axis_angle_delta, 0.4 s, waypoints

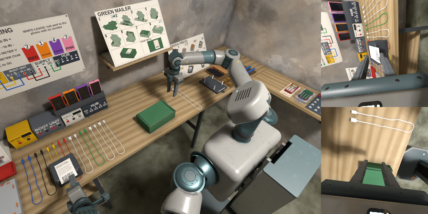R 610 -165 144, 3 0 -100, -100 -5 -3, 48. L 428 568 124, 89 -2 -45, -45 -1 -89, 39. Base. Camera -64 485 951, 54 -45 -71, -62 -78 2

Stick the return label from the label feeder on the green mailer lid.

right position: 0.0 0.0 0.0
left position: -0.7 1.6 -0.1; rotation: 0.41 -0.84 0.36 2.3
base: 0.0 0.0 0.0
